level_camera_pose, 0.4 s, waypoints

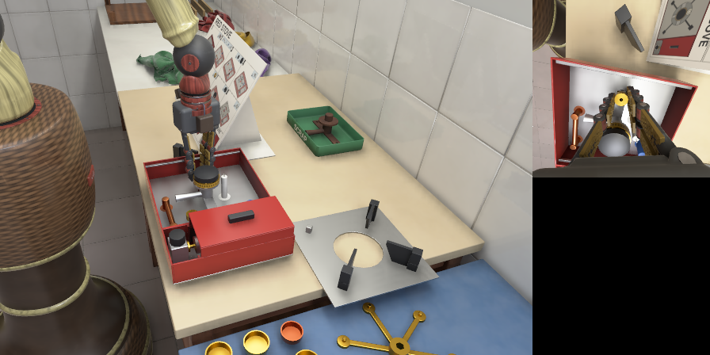R -127 581 823, 0 100 0, 82 0 57, 24. Base. Camera 632, 3 58 81, 100 -5 0
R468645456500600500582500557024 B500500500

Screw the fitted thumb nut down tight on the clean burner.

R468645456500600500596500471014
